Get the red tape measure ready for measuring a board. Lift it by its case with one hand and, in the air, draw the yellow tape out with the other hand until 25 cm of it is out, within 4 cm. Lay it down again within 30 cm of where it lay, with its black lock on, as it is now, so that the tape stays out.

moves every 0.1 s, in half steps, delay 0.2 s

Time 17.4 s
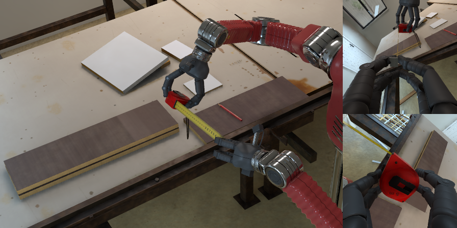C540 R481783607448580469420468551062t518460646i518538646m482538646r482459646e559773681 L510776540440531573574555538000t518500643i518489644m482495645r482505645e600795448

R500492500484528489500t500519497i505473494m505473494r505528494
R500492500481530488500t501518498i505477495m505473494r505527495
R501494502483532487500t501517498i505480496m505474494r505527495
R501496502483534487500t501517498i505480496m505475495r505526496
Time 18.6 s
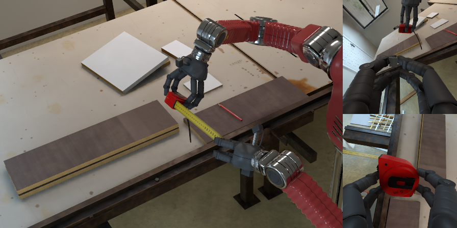C540 R481783607450582472439490579068t515456646i518540647m482538646r482461647e557772680 L509776539439530573574555538000t518499643i518488644m482495645r482505645e600795447

R500492500i503476495m503480496r504517497
Ri503476495m503480496r503517497
Ri503476495m503480496r503517497
Ri503476496m503480497r503517497
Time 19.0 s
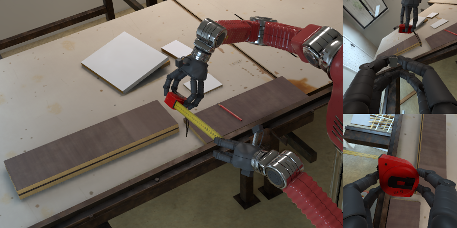C540 R481783607450582471439490578068t515456646i518540647m482538646r482461647e557772680 L509776539439530573574555538000t518499643i518488644m482495645r482505645e600795447

Ri503476496m503480497r503517497
Ri502476496m503480497r503517497
Ri502475495m502480496r502517497
Ri502475495m502480496r502517497
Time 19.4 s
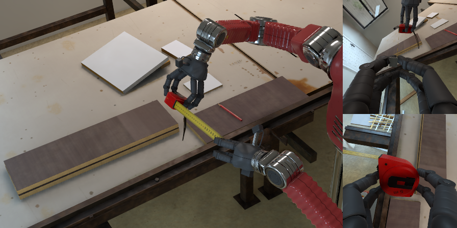C540 R481783607450582472439490579068t515456646i518540647m482538647r482461647e557772680 L509776539439530573574555538000t518499643i518488644m482495645r482505645e600795447

Ri502475495m502480496r502517497
Ri502475495m502480496r502517497
Ri502475495m502480496r502517497
Ri501475495m501480496r501517497
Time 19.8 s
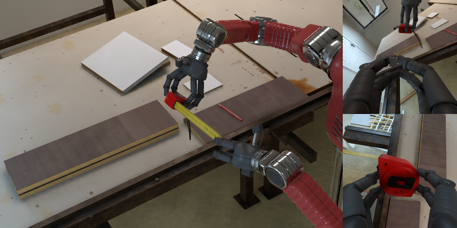C540 R481783607450582472439490579068t515456646i518540647m482538647r482461647e557772680 L509776539439530573574555538000t518499643i518488644m482495645r482505645e600795447

hold
hold
hold
hold
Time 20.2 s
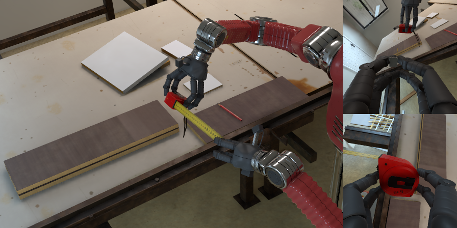C540 R481783607450582472439490579068t515456646i518540647m482538647r482461647e557772680 L509776539439530573574555538000t518499643i518488644m482495645r482505645e600795447

hold
hold
hold
hold
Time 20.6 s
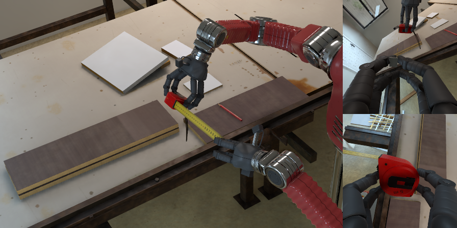C540 R481783607450582472439490579068t515456646i518540647m482538647r482461647e557772680 L509776539439530573574555538000t518499643i518488644m482495645r482505645e600795447

hold
hold
Lt501478485i499539473
hold
